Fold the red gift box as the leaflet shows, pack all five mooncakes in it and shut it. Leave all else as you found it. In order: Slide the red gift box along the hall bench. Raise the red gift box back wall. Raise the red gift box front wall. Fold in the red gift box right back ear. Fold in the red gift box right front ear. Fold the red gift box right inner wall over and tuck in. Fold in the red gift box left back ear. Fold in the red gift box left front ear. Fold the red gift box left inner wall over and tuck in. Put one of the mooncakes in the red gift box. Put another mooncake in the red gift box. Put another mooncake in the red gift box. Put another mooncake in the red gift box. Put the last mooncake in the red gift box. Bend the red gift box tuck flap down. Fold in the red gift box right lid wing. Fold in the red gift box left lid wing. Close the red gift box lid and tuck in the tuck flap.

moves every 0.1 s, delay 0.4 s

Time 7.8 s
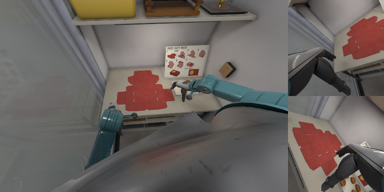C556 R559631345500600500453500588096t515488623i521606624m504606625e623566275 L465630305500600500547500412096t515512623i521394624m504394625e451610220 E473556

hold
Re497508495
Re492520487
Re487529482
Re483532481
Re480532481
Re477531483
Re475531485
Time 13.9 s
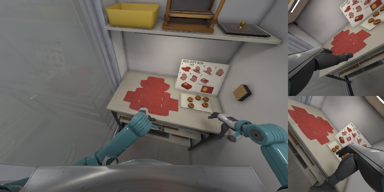C550 R604633305500600500499500600096t515488623i521606624m504606625e610591209 L502632313500600500501500400059t581437599i525364606m504363616e446611249 E500550

Rt515509502i501506498m500502500
Rt545536498i502518491m500514497
Rt559566481i504527484m500523494
Rt542587461i504531477m500535485
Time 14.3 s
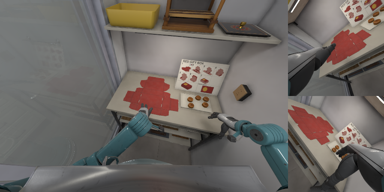C550 R604633305500600500499500600096t515488623i521606624m504606625e610591209 L502632313500600500501500400030t558397575i527358599m504347603e446611250 E500550

Rt503583453i503520483m500530483
Rt480556467i502510490
Rm500511490
Rt489509496i501503496
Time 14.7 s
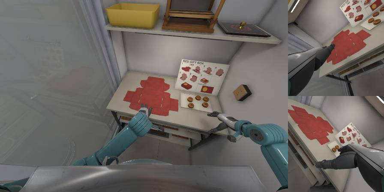C550 R604633305500600500499500600078t569532616i524626614m504624622e610591209 L502632313500600500501500400029t555396575i527357597m504347603e446611250 E500550

R499500502t494503499 L499499502
R490496521500501500500 L493496519501504500500
R481492542500503500500 L486493540502508500500
R475489555500504500500 L483492552502510499500e475486541
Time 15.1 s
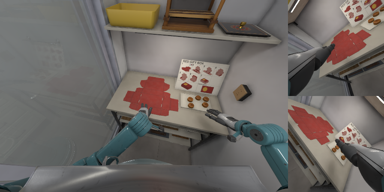C550 R604633305500600500499500600029t560602575i526641600m504651604e610591209 L502632313500600500501500400029t555396575i527357597m504347603e446611250 E500550

R474489557500504500500 L482491553502510499500e466479550
R474489556500504500500 L481490552502510499500e469477545
R474488555501504500500 L481490551503510499500e476476536
R474488555501503500500 L482490552503510499500e482477530
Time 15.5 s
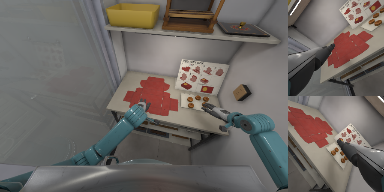C550 R597630319500600500503500600029t555604575i527643597m504653603e609596225 L498629327500600502491502400029t555396575i527357597m504347603e441608260 E500550

R474488556501503500500 L482490552503510499500
R474489556501504500500 L482490552502510499500
R474488555501504500500 L482491549502510499500
R475488555501503500500 L488494532502506499500
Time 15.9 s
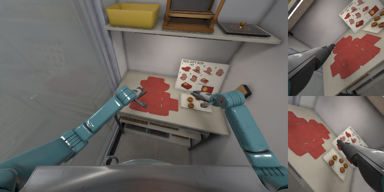C550 R586626343500600499508501600029t555604575i527643597m504653603e602599252 L490625349501600505476505403029t555396575i527357597m504347603e430598276 E500550

R476489553501503500500 L496497512
R484492534 L500499501501500500500
R494497513
hold
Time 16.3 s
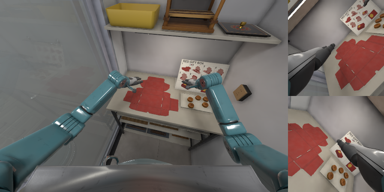C550 R577622364500600499513501599029t555604575i527643597m504653603e592597270 L483622367503600507465508407029t555396575i527357597m504347603e428590285 E500550

hold
hold
R500502500 L500503500
R500506500e497508500 L501507500e501508499
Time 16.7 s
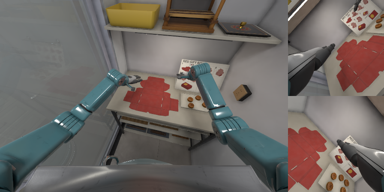C550 R571619376501600499516501599029t555604575i527643597m504653603e583590284 L483621368503600508464509407029t555396575i527357597m504347603e428589286 E500550

R500512500e496515500 L501512500e502515500
R500517500e498520500 L500517500e502520500
R500520500500501500500e499522500 L500520500e502523499
R500525500e499524500 L500524500e502525499
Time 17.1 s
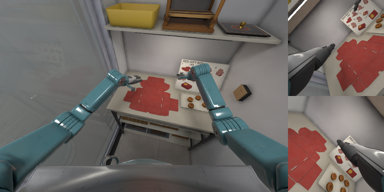C550 R571620376500600500515500599029t555604575i527643597m504653603e584590283 L483622368503600508464509407029t555396575i527357597m504347603e428589286 E500550

R500527500e499525500 L500526500e502526499
R500525500e499525500 L500525500e502526499
R500522500e499524500 L500523500e501525500
R500521500e500523501 L500521500e501523501
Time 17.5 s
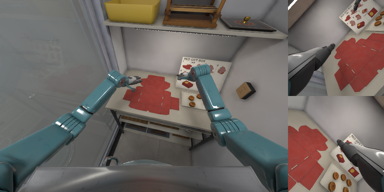C550 R571620374500600500516500599029t555604575i527643597m504653603e582590282 L483622367503600508464508407029t555396575i527357597m504347603e429589285 E500550

R500521500e500523501 L500521500e501523501
R500520500e500523501 L500520500e501523501
R500521500e500523501 L500521500e501523501
R500521500e500523501 L500521500e500523501
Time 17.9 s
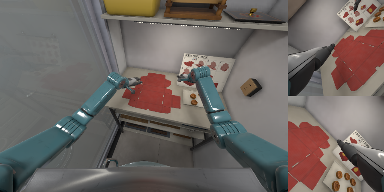C550 R571621373500600500516500599029t555604575i527643597m504653603e582592280 L483624366503600508464509407029t555396575i527357597m504347603e430591282 E500550

R500520500e500523502 L500520500e500523502
R500521500e500523502 L500521500e500524502
R500521500e500523502 L500521500e500524502
R500521500e500524502 L500521500e501524501
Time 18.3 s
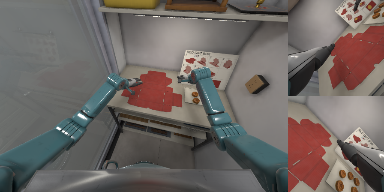C550 R571622371500600500516500599029t555604575i527643597m504653603e582593279 L483624364503600508464509407029t555396575i527357597m504347603e430592281 E500550

R500521500e500524502 L500522500e501524501
R500521500e500523502 L500521500e500524502
R500520500e500523502 L500520500e500523502
R500520500e500523502 L500520500e500523502
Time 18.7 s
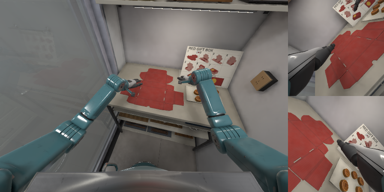C550 R571622368500600500516500599029t555604575i527643597m504653603e582594277 L483624361503600508464509407029t555396575i527357597m504347603e430593279 E500550

R500520500e500523502 L500520500e500524502
R500520500e500524502 L500520500e501524502
R500520500e500524502 L500520500e501524502
R500521500e500524502 L500520500e501524502
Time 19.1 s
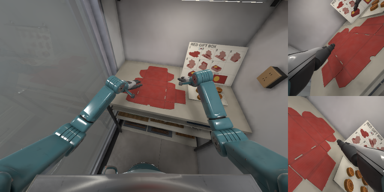C550 R571622366500600500516500599029t555604575i527643597m504653603e582595274 L483624359503600508464509407029t555396575i527357597m504347603e430595276 E500550

R500520500e501524502 L500520500e500524502
R500518500e501524503 L500518500e501524503
R500514500e501523504 L500514500e501524504
R500509500e500518503 L500509500e501518503
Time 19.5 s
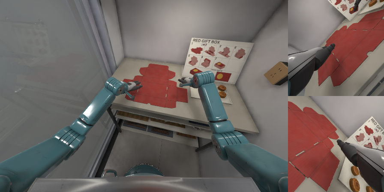C550 R571621363500600500516500599029t555604575i527643597m504653603e582596272 L483624355503600508464509407029t555396575i527357597m504347603e430596274 E500550

R500504500e499509502 L500504500e501509501
R500500500 Le501502500
hold
hold
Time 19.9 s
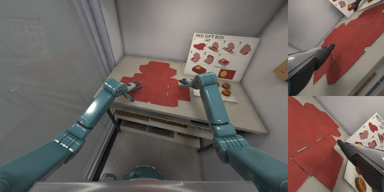C550 R571619359500600500516500599029t555604575i527643597m504653603e583597269 L483622352503600508464509407029t555396575i527357597m504347603e430598271 E500550

hold
hold
Le505503497
L500500500e514507493
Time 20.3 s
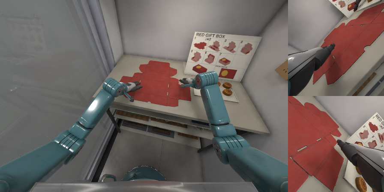C550 R571618358500600500516500599029t555604575i527643597m504653603e582599269 L483621351503600508464509407029t555396575i527357597m504347603e431599271 E500550

Le521509491
Le522508491
hold
L500501500
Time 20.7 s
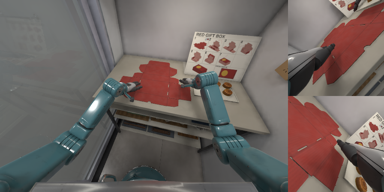C550 R571618358500600500516500599029t555604575i527643597m504653603e582599269 L483621351503600508464509407029t555396575i527357597m504347603e431599271 E500550

hold
hold
hold
L500501500
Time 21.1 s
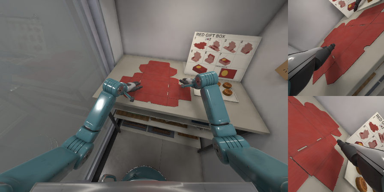C550 R571618358500600500516500599029t555604575i527643597m504653603e582599269 L483621351503600508464509407029t555396575i527357597m504347603e439602268 E500550

L500504500
L500506500
L500506500e495500500
L500506500e493499501
L501506501e495499500
L501506501e496499500
L500506500e496500500
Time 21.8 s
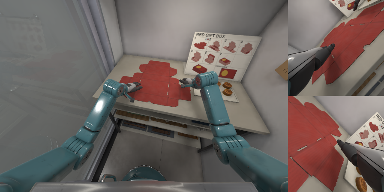C550 R571618358500600500516500599029t555604575i527643597m504653603e582599269 L483622351503600508464509407029t555396575i527357597m504347603e439602267 E500550

L500506500e496500500
L501506500500501500500e496500500
L501506500e496499500
L500506500e495499500
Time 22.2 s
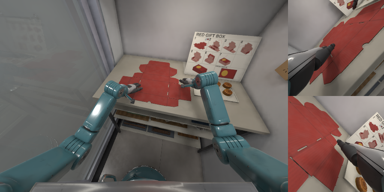C550 R571618358500600500516500599029t555604575i527643597m504653603e582599269 L484625351503600508464509407029t555396575i527357597m504347603e436602267 E500550

L499505500e493498501
L500505500e493498502
L500505500e493498502
L500506500e493498502
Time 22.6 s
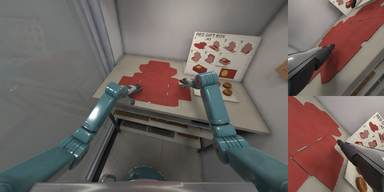C550 R571618358500600500516500599029t555604575i527643597m504653603e582599269 L484627351503600508463509407029t555396575i527357597m504347603e435602267 E500550

L500506500m500499499e494498502
L500506500m500499499e497499501
L500506500e499500500
L500505500m501501501
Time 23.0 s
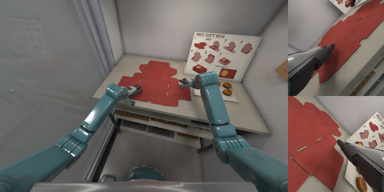C550 R571619358500600500516500599029t555604575i527643597m504653603e582599269 L484629351503600508463509407029t555396575i527357597m504346602e432601268 E500550

L500500500500500500500m501502502
L500499500499500500500
Lm501503502
L500501500m501502501
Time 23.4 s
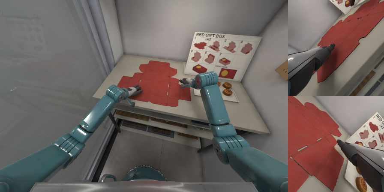C550 R571618358500600500516500599029t555604575i527643597m504653603e582599269 L484631352503600509463510407031t555396575i527356597m504344599e430601268 E500550

Lm500503502
Lm500501500
R500504500 L500503499498500501500m500502501
R501519500 L499505499m500502500
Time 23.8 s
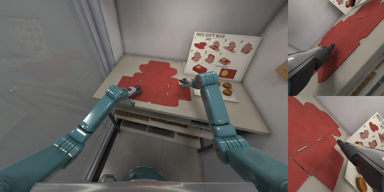C550 R571618358500600500516500599029t555604575i527643597m504653603e582599269 L484630352504599510464511407030t555396575i527357597m504346601e430601268 E500550

R501532500 L499507499m500500498
R500527499 L500508500m500500497
R499514497 L500507500m500501498
R499506494 L500506499m500503502
R497503491m501499502 L499505500m500503504
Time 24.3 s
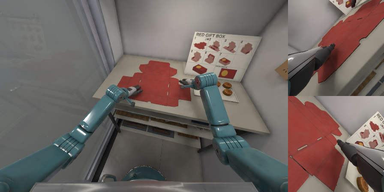C550 R571622358500600500516500599029t555604575i527643597m504653603e582599268 L484630352504599510464511407030t555396575i527357597m505346601e430601268 E500550

R494503488 L494504501m500504505
R490503485m501497503 L490504502i500502503m500504506
R487502483499500500500m501496504 L486504503m499504506
R485502482 L484504504i498503504m498505507
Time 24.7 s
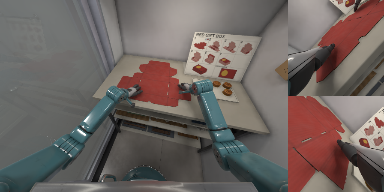C550 R571629357500600501516499599031t555604575i527644596m504655600e582601265 L484632352504599510464511408031t555396575i527355595m505344596e430601268 E500550

R484503480499499500500i500499502 L483504505m498505507
R483503478500498500500m501496504 L482505505m497506508
R482503477500497500500 L481505505i498503503
R481503477499496500500i500497503m501496504 L480505505m497508509
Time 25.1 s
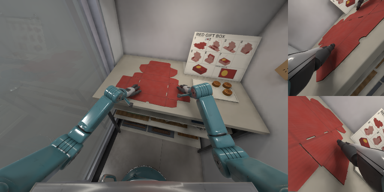C550 R568629352500600502517498599031t555604575i527644596m504655600e581604260 L481632353504599511463511408032t555396575i528355595m506344596e428601268 E500550

R480503476498495501500i500496504m501496504 L480505505m497507508
R480503475498495501500i500497503m501496505 L480506504m497505506
R480503474499494500500i501500500 L480506504m496505507
R480504475499494500500 L480506505m496506507
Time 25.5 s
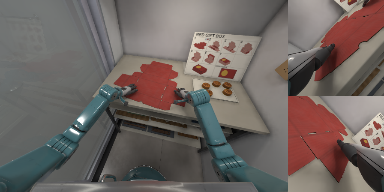C550 R561629343501600504515496599030t555604575i527644597m504654600e579607253 L474632355504599511463512408031t555396575i527356596m506344598e424599268 E500550

R480503476498493500500 L481505505m496508509
R481503477498492500500i500500499m502497504 L482505504m496507508
R482503478498492500500 L483506503m497509510
R483503479499491500500i500499500m502496505 L484506503m497509510
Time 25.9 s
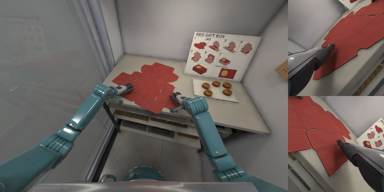C550 R553629333500600505508495600029t555604575i526643598m504653602e578610245 L467632357504599511462512408031t555396575i527356596m505344598e420598268 E500550

R484503480499491500500 L484506503
R485503482499491500500i500500501m502496504 L485506503m497509510
R487503484498491500500m502495505 L487506502i500501502m497510510
R490503487498491500500m502496504 L489506501
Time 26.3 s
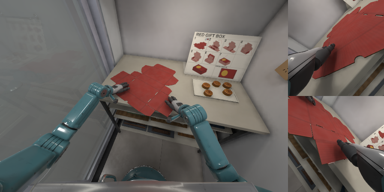C550 R545630324500600505498495600030t555604575i527644596m504654601e578611238 L461631359504599511463512408031t555396575i526357597m504344599e417597268 E500550

R494503493m502495505 Li500501501
R497503497 Li501500500m497510510
Ri499500500 L497507499
Rm503495506 Li501500500
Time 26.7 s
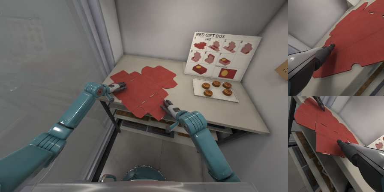C550 R539630316499600506486494599030t555604575i527644596m504654601e580611233 L456631360504599512463512408030t555396575i526357598m504345600e414596268 E500550

Li500500499m497510510
Li500502502 B498500500
Ri500499501 Li500500499 B489503500
Ri501500500 B475506500
Rm503494507 Lm498511511 B462509500
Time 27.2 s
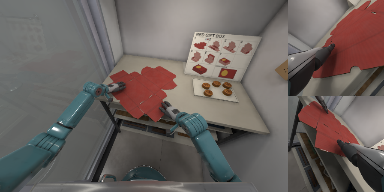C550 R538630315498600507482493598030t555604575i527644596m504654601e581611232 L454631361504599512463513408030t555396575i527357598m504346601e414595268 E500550

R499502496498499499500i500499501 Lm499512512 B456511501
Lm501512512 B460510501
Rm501494507 Lm502512512 B473506500
Rm500496504
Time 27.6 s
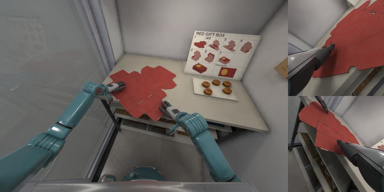C550 R538630314498600507482493598031t555604575i527644596m505655601e580611231 L454631361504599512463512408030t555396575i527357597m502345600e414595267 E500550

Rm499497503 Lm503511512
Rm499500499
Rm498505495 Lm503510511
Rm499506493 Lm503510510
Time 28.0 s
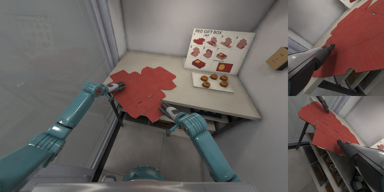C550 R538630314499600506481494598028t555604575i527644597m507650606e581611232 L454631361504599512463512408029t555396575i527357597m501346601e414595269 E500550

Rm499504495
Lm503508508
Lm503510509
Lm503509509
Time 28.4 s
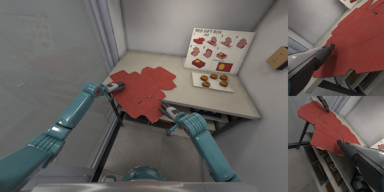C550 R538630314499600505481495598028t555604575i527644597m506649607e581611232 L454631361504599513464513408029t555396575i527357597m503347603e414596268 E500550

Lm503509509
L500501501500500500500m503510509
Lm503510509e505504499
Lm502508507e515507499
Lm501505504e522510498
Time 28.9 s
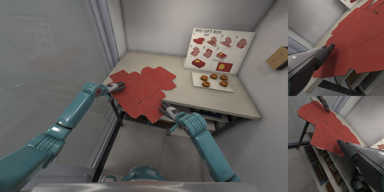C550 R538630314499600505481495598030t555604575i527644597m505653602e581611232 L454631361504599513464513408029t555396575i527357597m504347603e414596268 E500550

Lm500504504e525511497
Lm500503503e521509498
Ri499499501 Lm500502503
Lm500502502
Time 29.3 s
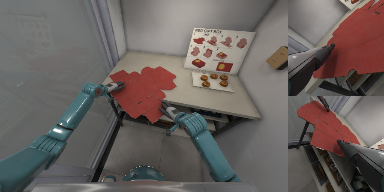C550 R538630314499600505481495598030t555604575i527644597m505653602e581611232 L454630361505599515465516408027t555396575i527357597m506351607e416597266 E500550

hold
Ri500499501
Lm500502502
R500496500 L500497499
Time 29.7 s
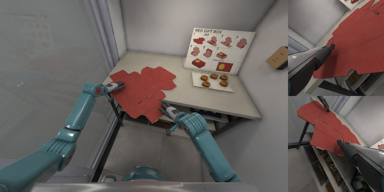C550 R538630314499600505481495598030t555604575i527644596m505653602e581611232 L454630361505599514464515408028t555396575i527357597m505350605e423601265 E500550

R500487500 L500486499m500502502
R509486508503500501500 L500481491498501501500m500501501
R528497523510501502500i500501500 L501486471497504501500m500497497
R543508536514501502500 L502495455495507502500m500496496
R547513541516500503500 L502498450495508502500
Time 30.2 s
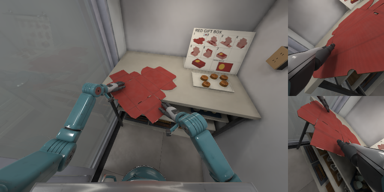C550 R538630314499600505481495598029t555604575i526643597m505653602e581611232 L454630361505599514464514408028t555396575i527357597m505350605e423601265 E500550

R545515544515496503500i500501499 L502499450495507502500
R542518546512490503500i501501498 L503498450495507502500
R535514539509489502500 L503498450495507502500
R521507521 L503498450494508502500e489502473
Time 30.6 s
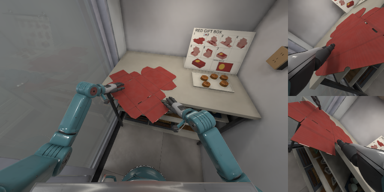C550 R548628323497599517482483597030t555604575i526644597m505653602e587609232 L454624350503599510459510409028t555396575i527357597m505348604e419602260 E500550

Ri500501498 L502503459495506502500
Ri500501498 L501512478497503501500
Ri500502497 L500518494
Ri500502497 L500519500
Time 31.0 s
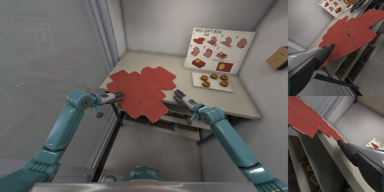C550 R565634342490594533473466590029t555604575i527643598m505653602e602601237 L455623329501600503450503414029t555396575i527357597m505347603e412604248 E500550

L500518500
L500517500m499500500
L500517500
L500517500
